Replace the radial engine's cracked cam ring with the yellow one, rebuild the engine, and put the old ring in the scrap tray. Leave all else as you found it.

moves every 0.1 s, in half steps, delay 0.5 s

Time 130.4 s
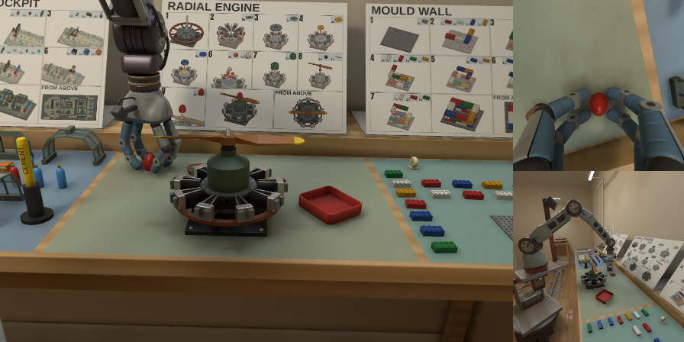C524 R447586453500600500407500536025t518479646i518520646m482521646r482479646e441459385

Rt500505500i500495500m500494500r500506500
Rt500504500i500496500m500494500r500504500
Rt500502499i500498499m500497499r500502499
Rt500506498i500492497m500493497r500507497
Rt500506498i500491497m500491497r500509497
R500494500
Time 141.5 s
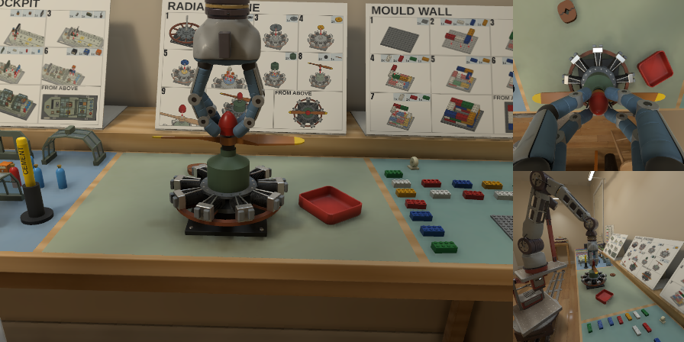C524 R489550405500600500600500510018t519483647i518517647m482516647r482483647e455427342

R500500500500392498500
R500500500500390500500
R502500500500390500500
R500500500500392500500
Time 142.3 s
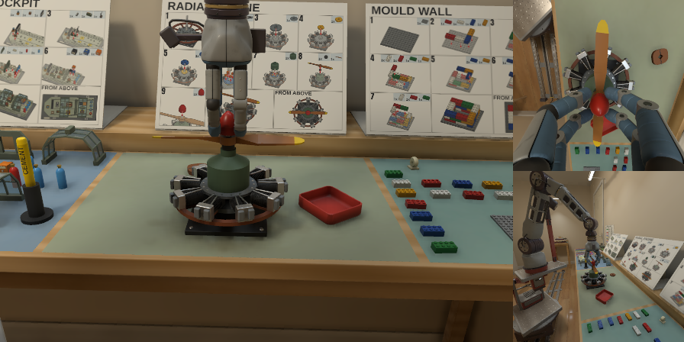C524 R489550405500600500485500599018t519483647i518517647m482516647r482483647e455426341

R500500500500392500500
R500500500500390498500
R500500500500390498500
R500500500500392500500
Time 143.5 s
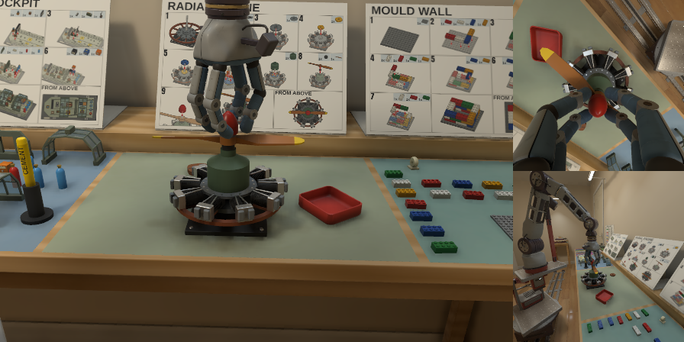C524 R489550405500600500430500428018t519483647i518517647m482516647r482483647e455427342

Rt500502499i500497499m500496498r500504498
Rt500504498i500493497m500491496r500509496
R500500500500508500500
R500500500500546500500t500502499i500497499m500495498r500505498
R500498500500586500500t500504498i500495498m500492497r500509497
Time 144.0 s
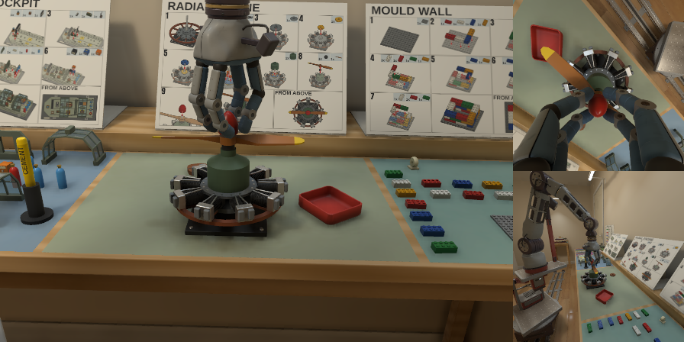C524 R489550405500600500431500428010t519487647i518513647m482513647r482486647e455427342

R500498500500604500500t500505498i500494497m500490496r500510496
R502498500500608500500t500506497i500492496m500489495r500511495
R502498500500610500500t499507498i500491496m500488495r500512495
R502498498500610500500t499507497i500489495m500486494r500513494
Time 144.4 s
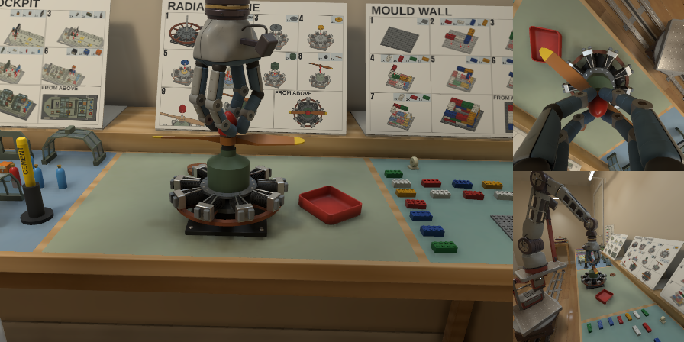C524 R489550405500600500426500433002t519490646i518508645m482509646r482489646e455427342

R500496498500610500500t499507497i500488495m500485493r500514494
R500496498500610502500i500489495
R500496498500610502500t500505498i500490496m500487494r500512495
R502496498500610500500i500491496m500488495r500511495
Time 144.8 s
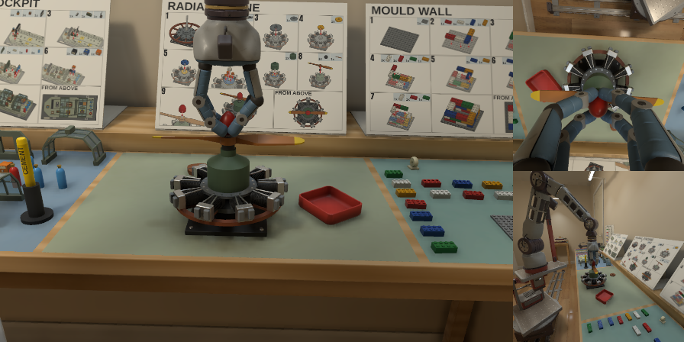C524 R489550405500600500400500503000t519493645i518507644m482509646r482490645e455427342

R500496498500610500500t500504498i500492497m500489495r500509496
R500496498500610500500t499503499i500493497m500490496r500508497
R500496498500610500500t499502499i500494498m500491497r500507497
R502496498500610500500i500495498m500492497r500506498
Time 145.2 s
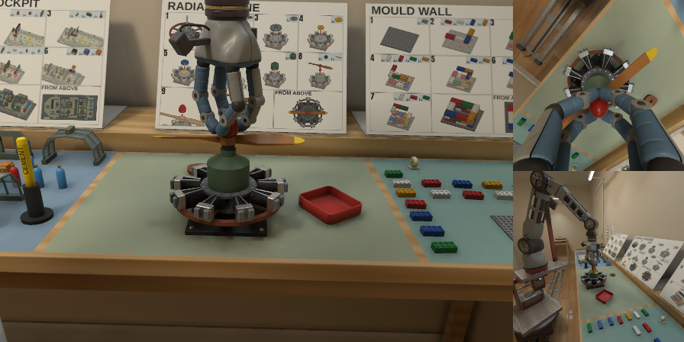C524 R489551405500600500434500575000t519494645i518507644m482509646r482492645e455427342

R502496498500610500500t500501499i500496498m500493497r500505498
R502498498500610500500t500501500i500497499m500494498r500504499
R502498498500610500500i500498499m500495498r500503499
R500496498500608502500t499501500
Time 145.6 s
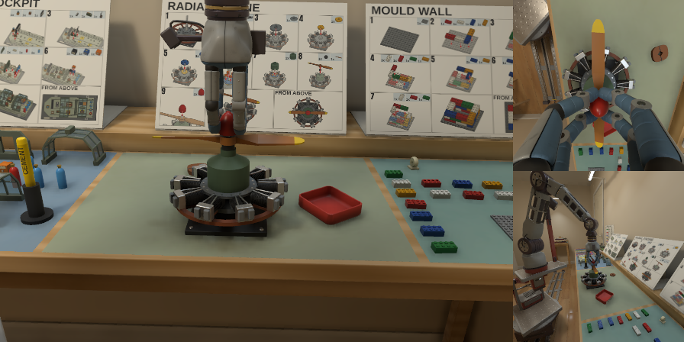C524 R489551405500600500510500599000t519494645i518508645m482509646r482492645e455427342

R500498498500608502500t499500500i500498500m500496499r500503499
R502498496500610500500i500499500m500497499r500502499
R502498496500610500500t499499500m500498499r500501499
R500498496500610500500
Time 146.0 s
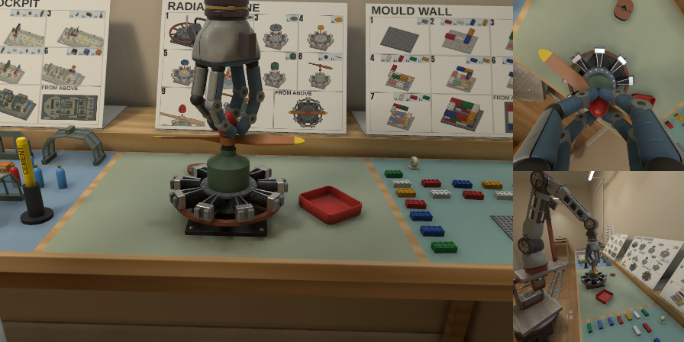C524 R489550405500600500580500561000t519493645i518508645m482509646r482492646e455427342

R500498496500610500500i500501500
R498498498500610500500m500497499
R498498498498610502500t500502500i500499500m500496499r500503499
R500498498498610502500t500503499i500497499m500495498r500504499
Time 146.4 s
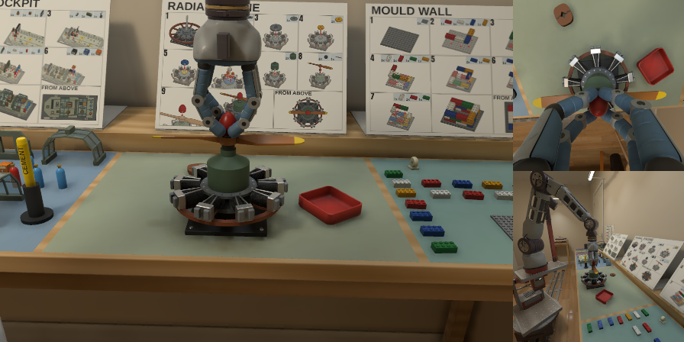C524 R489550405500600500599500484000t519492646i518508646m482509647r482491646e455427342

R500498498500610500500r500505499
R500498500500602500500t499502499i500498499m500497498r500504498
R500498500500564500500t499501500i500499500m500498499r500503499
R500498500500524500500i500500499m500499499r500502499
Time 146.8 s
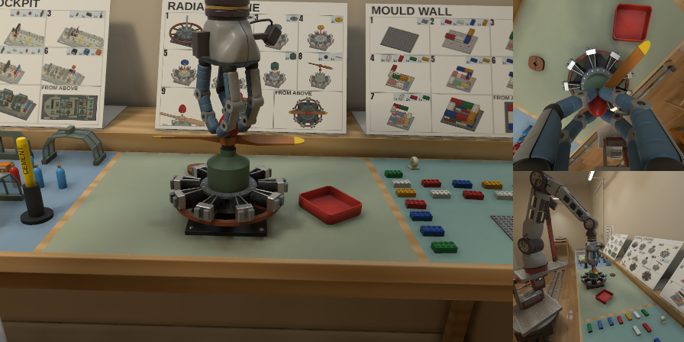C524 R489550405500600500556500417002t519491646i518509646m482509646r482490646e455427342

Ri500501500
Rt500501500m500498500r500501500
hold
hold
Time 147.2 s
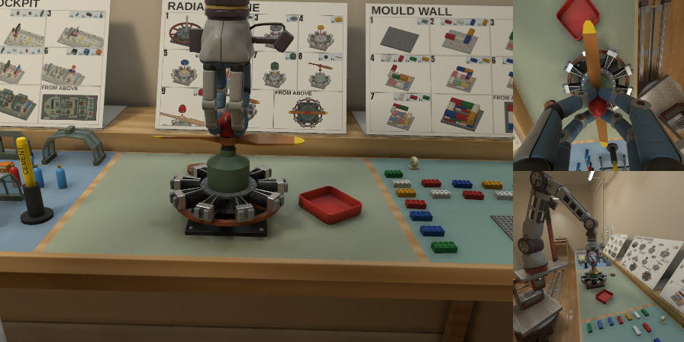C524 R489550405500600500483500401001t519491646i518508646m482509646r482491646e455427342

R500498498
R500496498t499500500
Rr500501499
hold
